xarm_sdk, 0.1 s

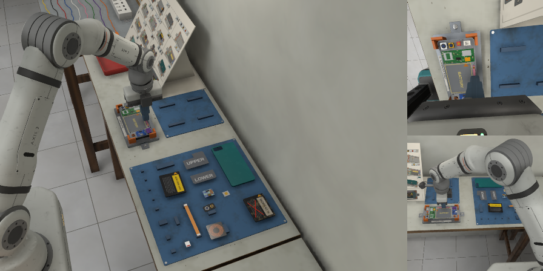R 477 404 35, 0 0 -100, 100 3 0, 0. Camera 291 -598 965, 26 66 -71, 94 -35 2
arm.set_servo_cartesian([476.8, 403.8, 35.1, -179.8, 0.2, 91.7])
arm.set_gripper_position(0)

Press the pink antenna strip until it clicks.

arm.set_servo_cartesian([476.7, 392.5, 50.8, -179.7, 0.2, 87.0])
